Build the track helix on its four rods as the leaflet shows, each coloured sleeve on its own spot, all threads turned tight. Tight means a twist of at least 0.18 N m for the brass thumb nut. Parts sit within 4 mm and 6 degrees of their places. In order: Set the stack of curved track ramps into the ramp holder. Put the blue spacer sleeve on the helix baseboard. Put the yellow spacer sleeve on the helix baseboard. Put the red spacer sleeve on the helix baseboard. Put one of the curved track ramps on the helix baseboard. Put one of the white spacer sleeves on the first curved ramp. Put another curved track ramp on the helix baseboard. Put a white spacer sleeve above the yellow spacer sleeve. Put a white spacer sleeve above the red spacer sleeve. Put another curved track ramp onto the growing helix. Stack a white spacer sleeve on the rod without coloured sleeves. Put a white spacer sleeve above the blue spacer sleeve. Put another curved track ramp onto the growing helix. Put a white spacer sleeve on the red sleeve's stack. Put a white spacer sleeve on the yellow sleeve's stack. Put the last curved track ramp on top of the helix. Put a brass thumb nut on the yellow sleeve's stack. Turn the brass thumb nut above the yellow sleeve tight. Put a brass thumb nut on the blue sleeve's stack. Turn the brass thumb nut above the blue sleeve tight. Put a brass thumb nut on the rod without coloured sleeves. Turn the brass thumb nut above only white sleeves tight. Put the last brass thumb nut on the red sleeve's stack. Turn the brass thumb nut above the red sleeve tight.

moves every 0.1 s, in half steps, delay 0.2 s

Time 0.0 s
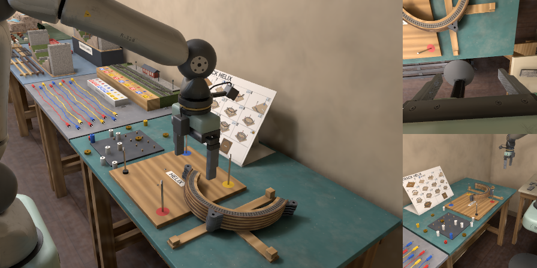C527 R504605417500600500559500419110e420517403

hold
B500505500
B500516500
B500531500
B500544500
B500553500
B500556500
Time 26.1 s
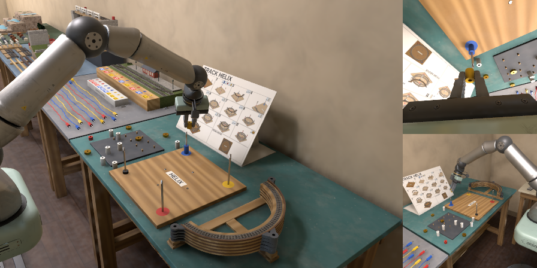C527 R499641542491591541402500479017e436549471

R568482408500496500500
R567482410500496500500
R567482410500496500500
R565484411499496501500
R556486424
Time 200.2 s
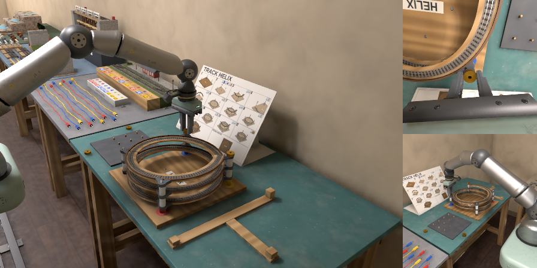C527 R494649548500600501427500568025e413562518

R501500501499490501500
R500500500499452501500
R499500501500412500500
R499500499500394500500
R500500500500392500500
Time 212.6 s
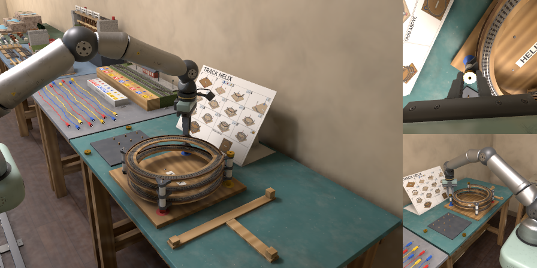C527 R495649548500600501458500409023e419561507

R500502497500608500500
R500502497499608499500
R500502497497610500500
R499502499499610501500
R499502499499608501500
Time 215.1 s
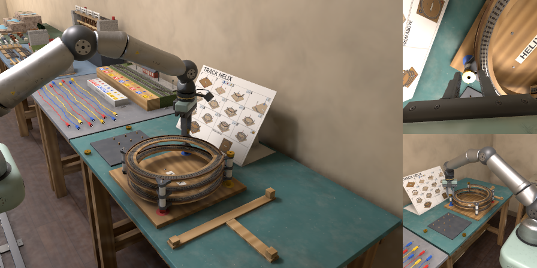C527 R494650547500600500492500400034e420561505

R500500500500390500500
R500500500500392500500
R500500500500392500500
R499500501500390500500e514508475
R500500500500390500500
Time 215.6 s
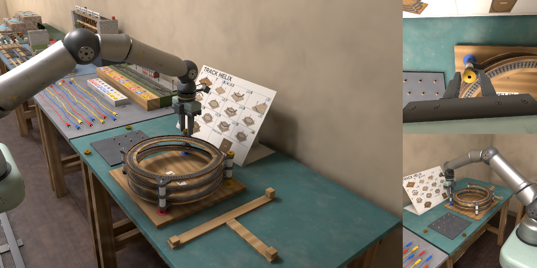C527 R494650547500600500575500434034e423561501

R501500499500392500500
R499500501500392500500
R500500500500392500500
R500500500500392500500
R500500500500390500500
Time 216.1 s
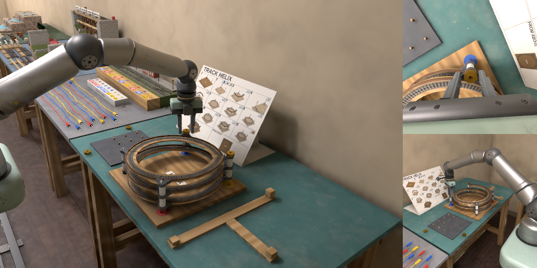C527 R494650547500600500591500541034e427564494

R500500500500390500500
R500500500500392500500
R500500500500398500500e514516478
R500500500500422500500
R500502500501452501466
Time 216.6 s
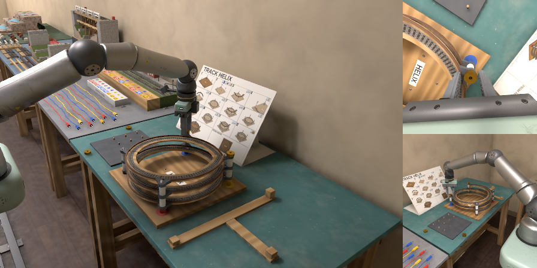C527 R494650548500600500521500598034e429566490

R499500501500478500500
R500500500500494500500
hold
hold
hold
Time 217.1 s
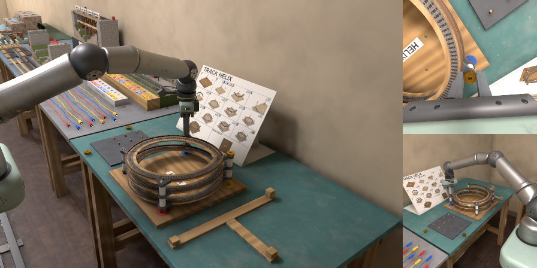C527 R494650548500600500489500599023e431569487

R500500500500546500500
R500500500500592500500
R500500500500608500500
R500500500500610500500
R501500501500610500500
R501500501500610500500
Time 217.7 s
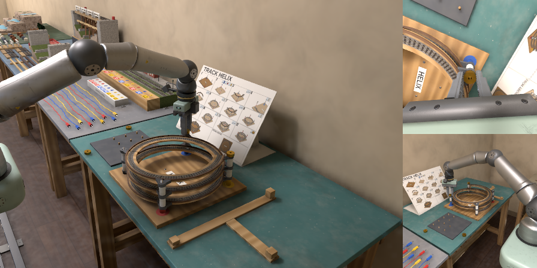C527 R494650548500600500552500585023e429566490

R503500500500610500500
R503500500500608500500
R501500499499608501500
R501502499499610501500
R501502499499610501500e492498515
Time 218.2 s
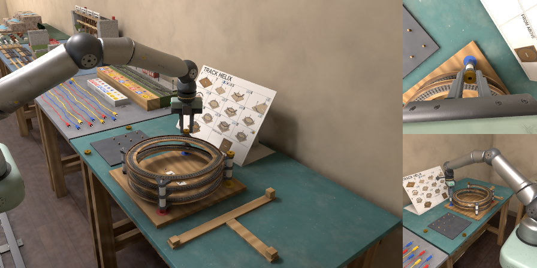C527 R494650548500600500599500488023e425563497

R501502499500608500500
R503502497500608500500
R503502497499610501500
R500502497499610501500
R500502497500608500500
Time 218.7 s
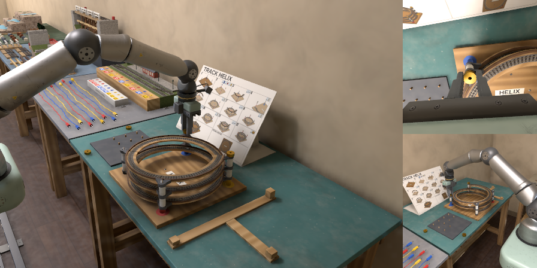C527 R495650548500600500539500408023e422562502

R500502497499608499500
R500502497499610499500
R500502497500610500500
R500502497500608500500
R500502497499608501500
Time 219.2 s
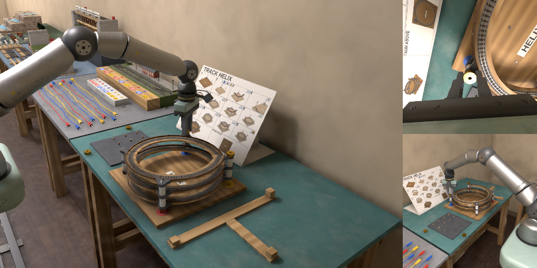C527 R495650547500600501440500420023e419561508

R499502499499610501500
R499502499497610500500
R499502499497608500500
R499502499500608500500e491502516
R499502499500604500500
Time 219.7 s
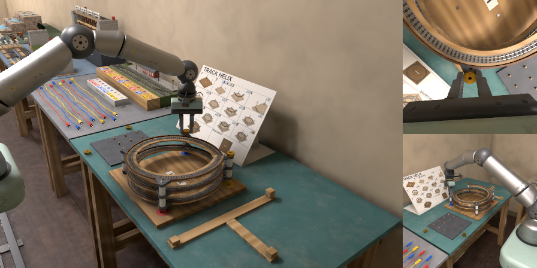C527 R494650547500600500400500501023e416561514

R499502499500578500500
R499502499500548500511
R499502499500522500500
hold
R501498501500500500500
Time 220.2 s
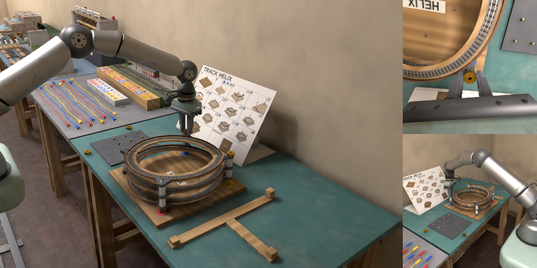C527 R494650547500600500426500567034e414562518

R501498501500492500500
R500500500500454500500
R500500500500412500500
R500500500500394500500
R500500500500392500500
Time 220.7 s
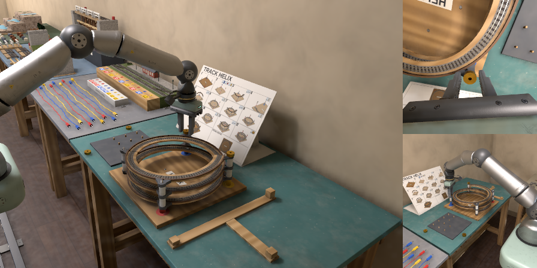C527 R494650547500600500412500547034e414562517

R500500500500390500500
R500500500500390500500
R499500501500392500500
R500500500500392500500
R500500500500392500500
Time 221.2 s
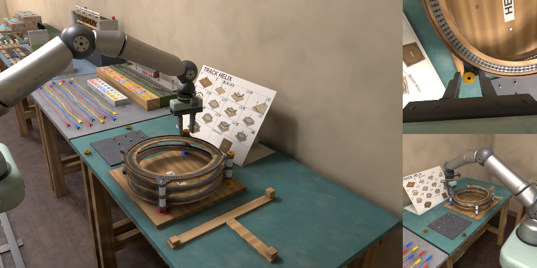C527 R494650547500600500420500439034e417560510

R500500500500390500500
R500500500500390500500
R500502500500392500500e517504472
R500502500500392500500
R500500500499392501500
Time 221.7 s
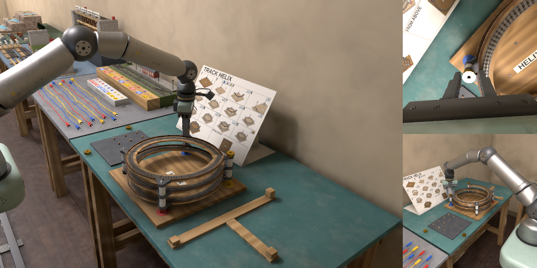C527 R494650547500600500512500401034e421561503

R499500501499390501500
R500500500500390500500
R500498500500392500500
R500500500500392500500
R500502500501392501500
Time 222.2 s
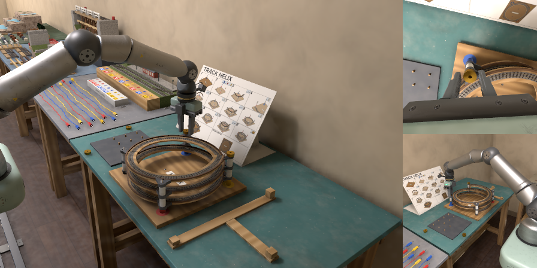C527 R494650547500600500592500461034e424562498

R500500500501392501500
R500500500500390500500
R500500500500394500500
R500500500500418500500
R500500500500444500466
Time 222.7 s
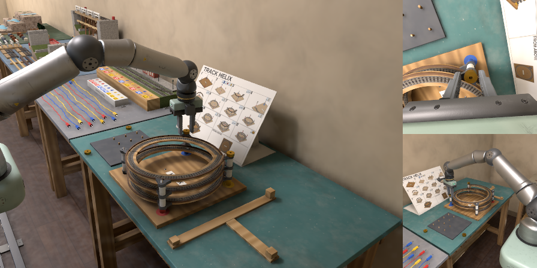C527 R494650547500600500581500559034e427565493

R500500500500470500500e505506488
R500500500
R497500497500500500500
hold
hold
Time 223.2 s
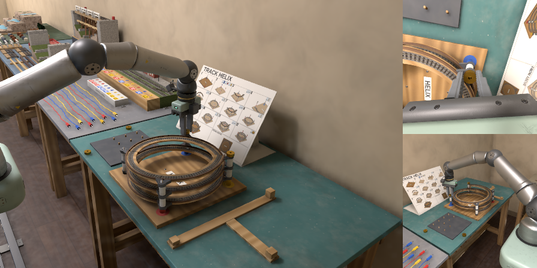C527 R494650548500600500562500578023e428566491

R497500497500548500500
R497500497500594500500
R497500497500610500500
R497500497500612500500
R497500497500612500500
R497500497499612501500
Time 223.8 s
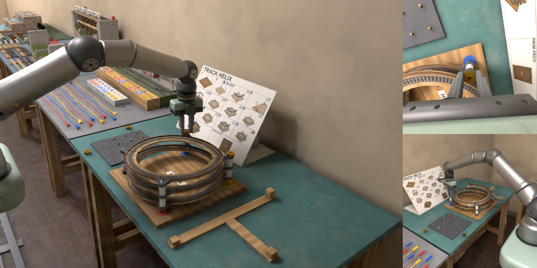C527 R494650548500600500594500535023e427564494

R497500497499612501500
R497500497499612501500
R497500497499612501500
R497500497499612501500e490496518
R497500497499612501500
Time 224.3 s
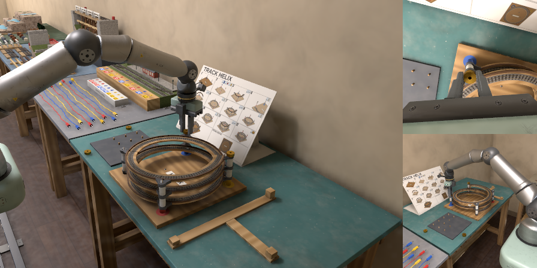C527 R494650548500600500570500429023e422562501

R496500499499612501500
R496500499499612501500
R496500499500612500500
R496500499500612500500
R496500499501612501500
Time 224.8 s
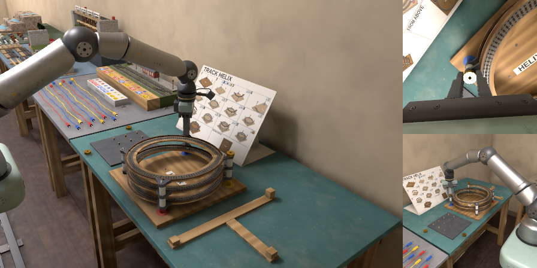C527 R494650548500600500484500401023e420561505

R496502499501614501500
R496502499500612500500
R496500499499600501500
R496500499499584501500
R497500497500552500500
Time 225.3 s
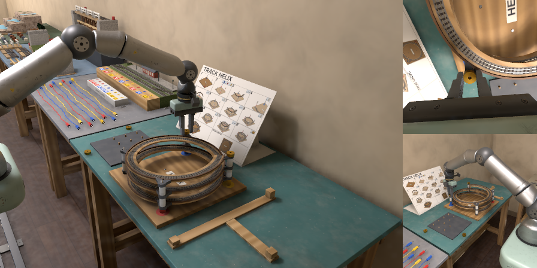C527 R494650548501600500407501462023e417561512

R497500497500522500500
hold
hold
R496500499499504501517
hold
